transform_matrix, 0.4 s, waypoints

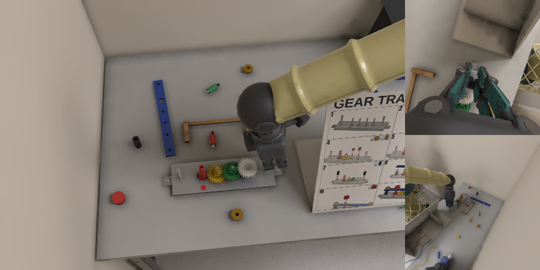R 651 -17 84, -7 -24 -97, -97 26 1, 16. Camera 392 237 829, 44 -14 -89, -34 -94 -2
matrix: -0.247 -0.967 -0.068 0.651 -0.937 0.256 -0.238 -0.017 0.247 0.005 -0.969 0.084; gripper: 0.016

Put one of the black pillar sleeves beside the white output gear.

matrix: -0.247 -0.967 -0.066 0.651 -0.937 0.256 -0.237 -0.018 0.246 0.004 -0.969 0.074; gripper: 0.008
